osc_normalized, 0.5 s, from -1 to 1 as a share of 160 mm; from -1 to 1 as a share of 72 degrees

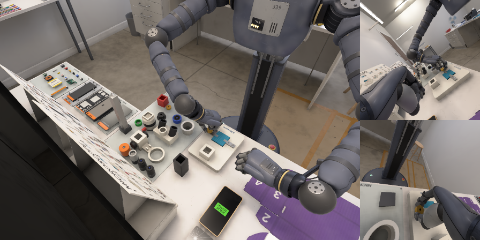R 436 -37 40, 0 0 -100, -79 61 0, 15, tips 14 33 123, 23 61 124, 9 65 124, -10 42 56, -22 42 51. L 571 166 147, -11 -49 -87, 18 85 -50, 0, tips 21 -44 80, 18 -47 124, 6 -44 74, -10 -40 66, -22 -39 60. Base. Camera 942 232 754, -50 -42 -75, -59 80 -5

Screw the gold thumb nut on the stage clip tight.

[-0.004, -0.001, 0.004, -0.001, 0.000, -0.122, 1.00, 0.000, 0.000, 0.000, 0.000, 0.000, 0.000, 0.000, 0.000, 0.000, 0.000, 0.000, 0.000, 0.000, 0.000, 0.000, 0.000, 0.000, 0.000, 0.000, 0.000, 0.000, 1.00, 0.000, 0.000, 0.000, 0.000, 0.000, 0.000, 0.000, 0.000, 0.000, 0.000, 0.000, 0.000, 0.000, 0.000, 0.000, 0.000, 0.000, 0.000]
